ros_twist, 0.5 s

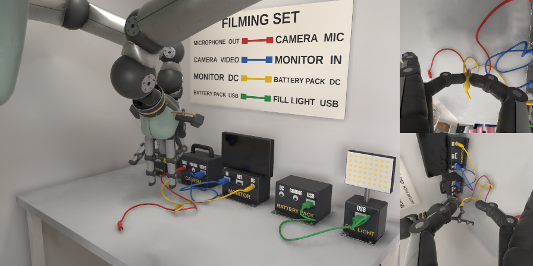R 456 127 216, 61 45 -65, -54 -35 -76, 29, tips 0 -24 145, 23 101 131, 0 23 147, -23 102 129. L 524 330 110, -18 -14 -97, 97 -19 -15, 4, tips 0 14 128, 23 -84 143, 0 -8 130, -23 -89 140. Base. Camera 65 -567 395, 53 82 -20, 84 -54 0

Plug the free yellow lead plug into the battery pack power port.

right_twist: {linear: {x: 0.077, y: 0.116, z: -0.101}, angular: {x: -0.02, y: 0.01, z: 0.00}}
right_gripper: {position: 0.029}
right_thumb: {thumb_x: 0.000, thumb_y: 0.000, thumb_z: 0.000}
right_index: {index_x: 0.000, index_y: 0.000, index_z: 0.000}
right_middle: {middle_x: 0.000, middle_y: 0.000, middle_z: 0.000}
right_ring: {ring_x: 0.000, ring_y: 0.000, ring_z: 0.000}
left_twist: {linear: {x: -0.001, y: -0.198, z: 0.034}, angular: {x: -0.17, y: 0.25, z: 0.10}}
left_gripper: {position: 0.000}
left_thumb: {thumb_x: 0.000, thumb_y: 0.000, thumb_z: 0.000}
left_index: {index_x: 0.000, index_y: 0.000, index_z: 0.000}
left_middle: {middle_x: 0.000, middle_y: 0.000, middle_z: 0.000}
left_ring: {ring_x: 0.000, ring_y: 0.000, ring_z: 0.000}
cmd_vel: {linear: {x: 0.000, y: 0.000}, angular: {z: 0.000}}
